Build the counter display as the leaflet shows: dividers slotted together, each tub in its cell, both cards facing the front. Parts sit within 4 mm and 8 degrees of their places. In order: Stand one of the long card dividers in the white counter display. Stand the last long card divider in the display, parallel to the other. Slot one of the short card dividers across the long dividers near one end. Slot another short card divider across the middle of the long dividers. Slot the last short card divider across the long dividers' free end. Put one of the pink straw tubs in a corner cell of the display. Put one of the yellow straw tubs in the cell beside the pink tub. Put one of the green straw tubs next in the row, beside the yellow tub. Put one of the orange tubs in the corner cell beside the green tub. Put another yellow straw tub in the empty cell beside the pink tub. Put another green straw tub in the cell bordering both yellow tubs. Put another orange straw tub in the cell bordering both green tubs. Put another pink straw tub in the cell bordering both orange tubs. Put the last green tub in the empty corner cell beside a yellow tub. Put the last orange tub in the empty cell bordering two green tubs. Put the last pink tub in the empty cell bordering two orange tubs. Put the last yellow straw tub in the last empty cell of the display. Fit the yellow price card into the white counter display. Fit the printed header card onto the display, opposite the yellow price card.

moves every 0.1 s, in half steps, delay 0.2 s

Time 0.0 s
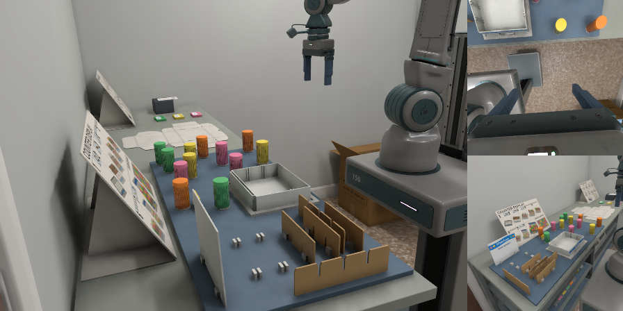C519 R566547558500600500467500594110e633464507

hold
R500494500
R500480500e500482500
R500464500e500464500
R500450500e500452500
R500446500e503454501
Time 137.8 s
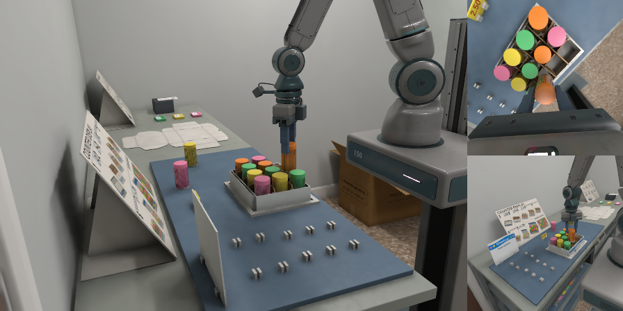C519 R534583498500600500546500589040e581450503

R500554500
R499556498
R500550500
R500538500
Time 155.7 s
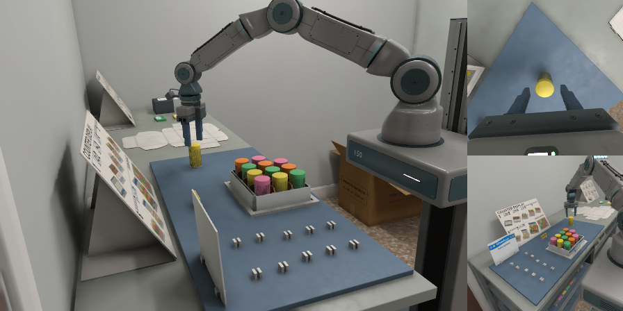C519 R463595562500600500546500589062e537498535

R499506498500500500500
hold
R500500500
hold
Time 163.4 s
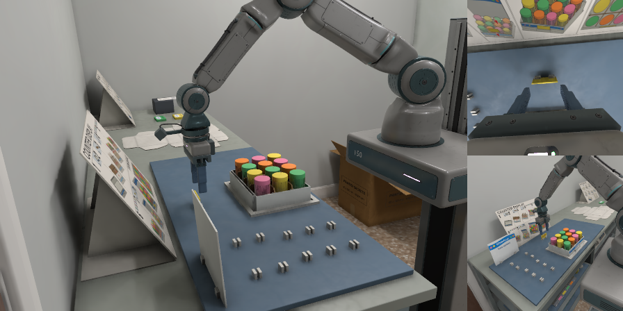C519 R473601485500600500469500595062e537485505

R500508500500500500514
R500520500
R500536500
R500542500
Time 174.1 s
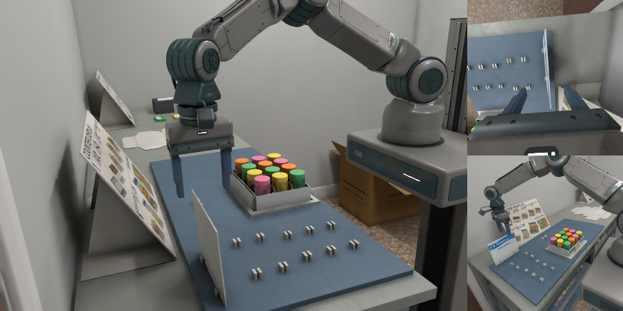C519 R483573413500600500405500469075e537488477

R498504494500500500460
R497508492500502500500
R497526492
R500544496
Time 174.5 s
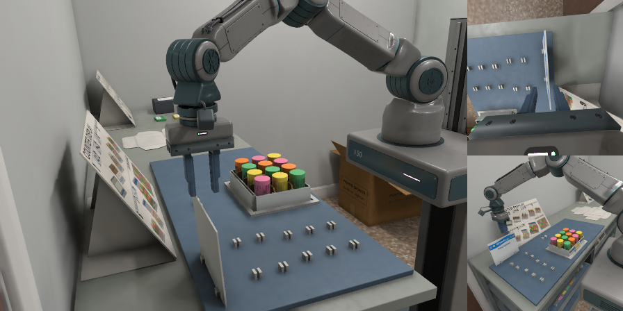C519 R483573412500600500405500469032e537489476

R499552498
R500546500
R500532500
R500520500
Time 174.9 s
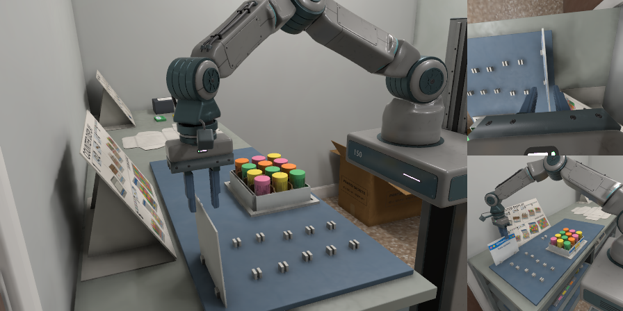C519 R482581411500600500405500470032e536492475

R500506500
hold
hold
hold
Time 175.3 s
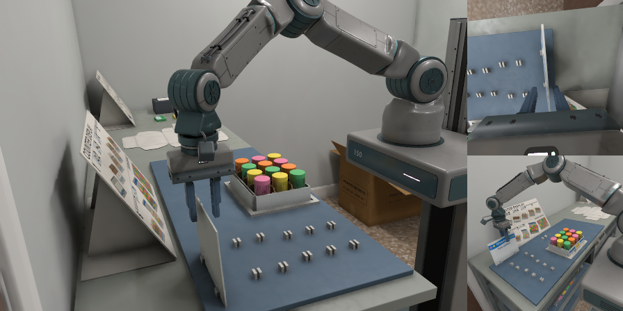C519 R483585411500600500405500469032e535494475

R500500500500500500468
hold
hold
hold
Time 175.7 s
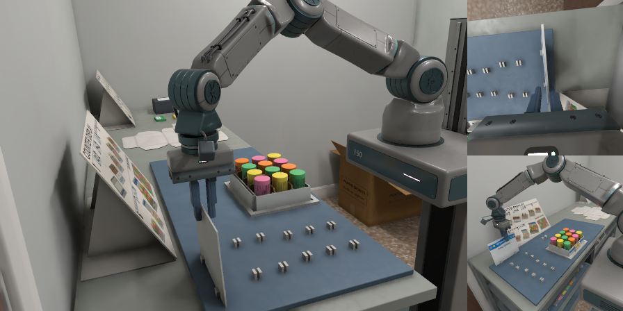C519 R483585411500600500405500469002e535494475

R500498500
R500488500
R499472503
R500438512
R504410528
R512398563
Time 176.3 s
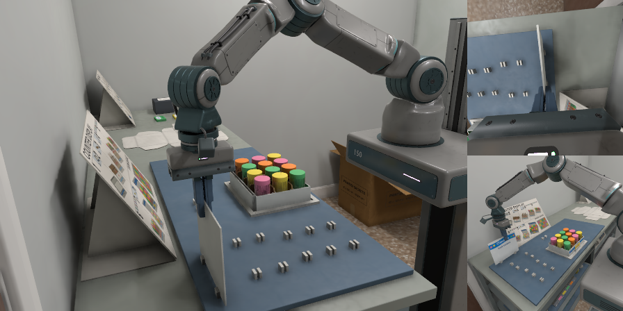C519 R483583411500600500405500469002e535493475

R518410602
R521440629497500499500e543428603
R524472641
R525494646498500497500
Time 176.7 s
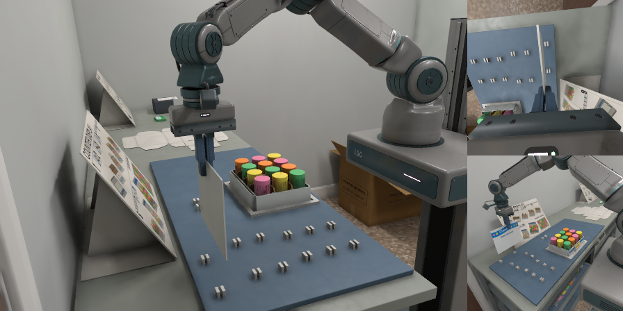C519 R485565423500600500405499469002e542480485

R525498646
R525500646499500498500
R525500646497500499500
R524500644
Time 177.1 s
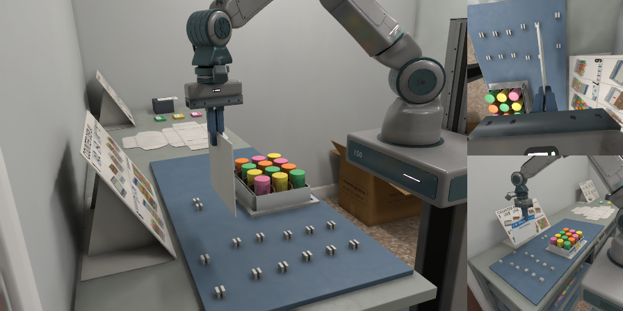C519 R489561451500600498405500470002e551469505

R523498642499500498500
R522500631499500498500e547484562
R519502614
R514508584
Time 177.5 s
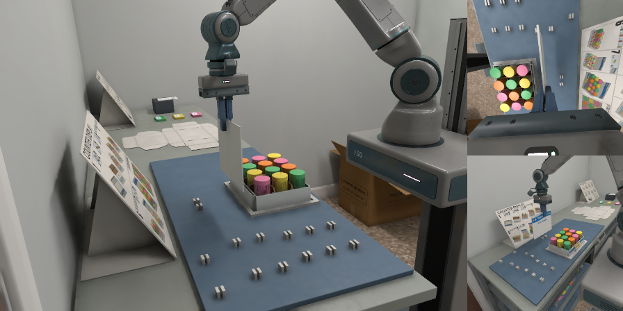C519 R494561480501600496405500470002e562462519

R509518554
R505532526
R502542511
R499536503
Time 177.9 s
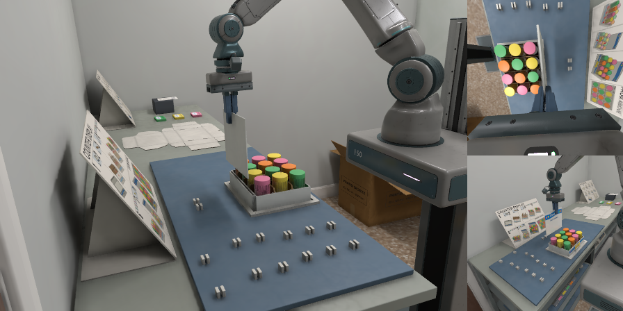C519 R497562498501600495405500470002e568461528

R499520498
R500508500
hold
hold
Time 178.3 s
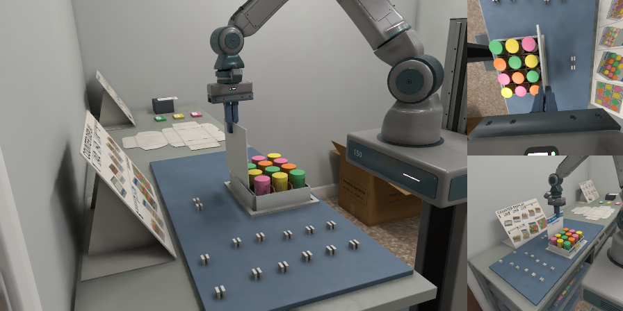C519 R497569500501600496405500469002e565463529

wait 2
R502500499
hold
R504500500
R506498498
R509498499
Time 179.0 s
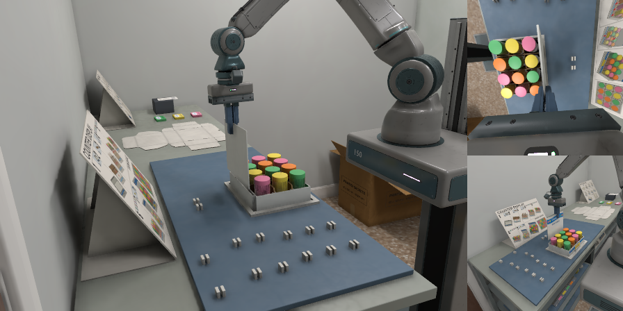C519 R497570500501600496405500470002e565463529

R511500498499500498500
R509502499
R506502498499502498500
R504502500
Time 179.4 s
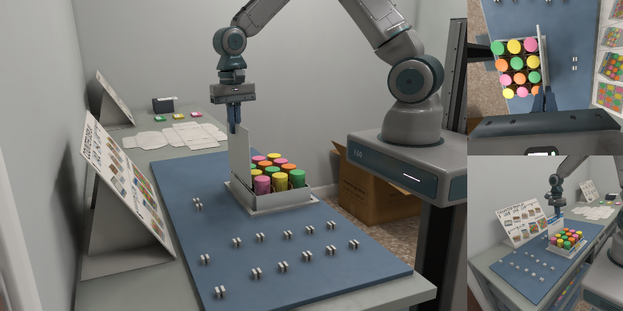C519 R499569500502600496405500470002e566463529

R503504501
R500506500
R500510500
R500512500
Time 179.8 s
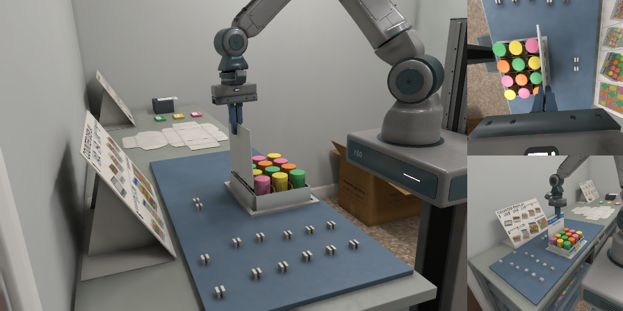C519 R500570500502600495404501470002e567463529

R501512502
R499512503
R500500500
R500498500
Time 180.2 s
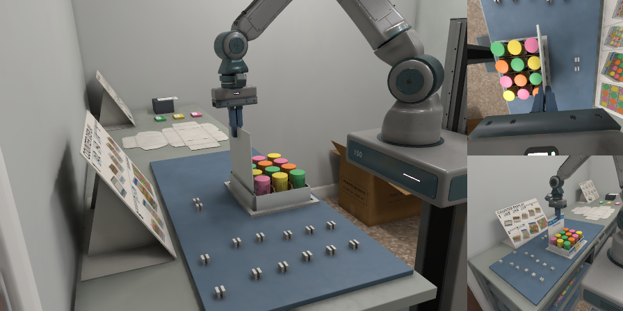C519 R500572500502600495404501470002e565463529

hold
hold
hold
hold
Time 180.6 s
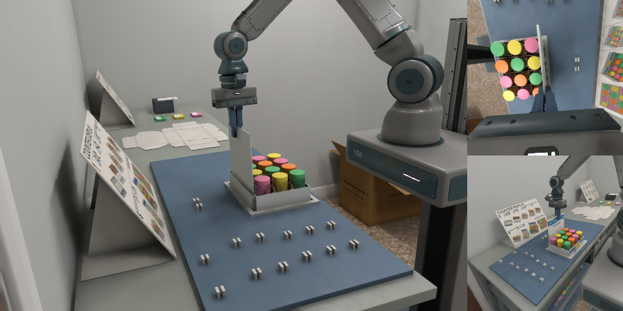C519 R500572500502600495404501470002e566463529

hold
R500496500
R500494500
R500494500501498502500
R502496499
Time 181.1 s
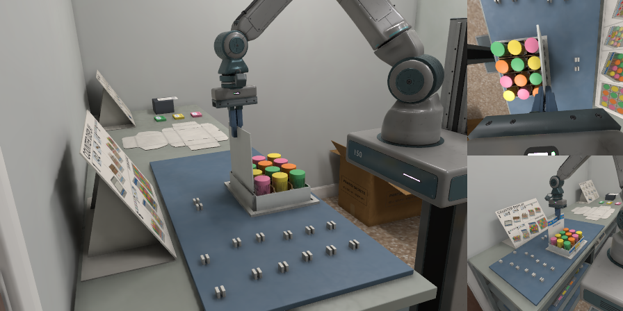C519 R500571500502600495404501470002e566463529

R502502499
R502508499
R498512501
R498510501
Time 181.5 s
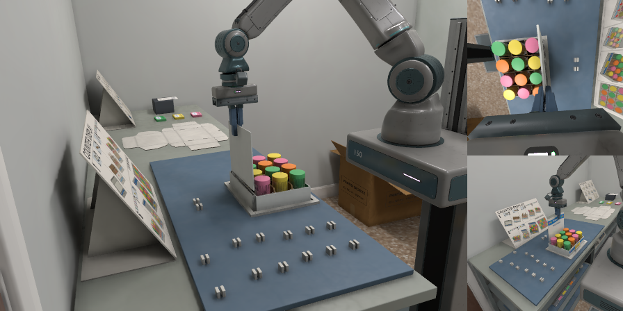C519 R500571499501600496405500470002e566463529

R500500500
R500498500
hold
R500498500
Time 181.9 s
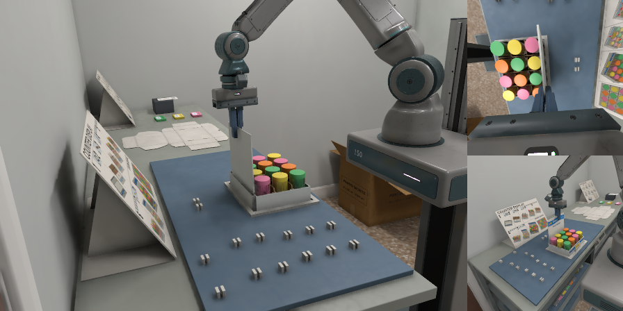C519 R500572499502600496405500469002e566463529

hold
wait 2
R500496500
R500494500
R498494501
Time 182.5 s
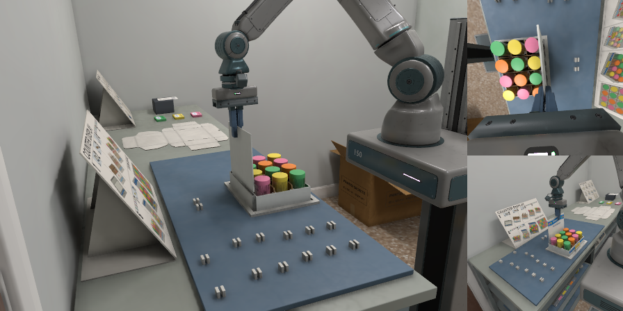C519 R500572499502600496405500470002e566463529

hold
R499502498
R499506498
R500510500
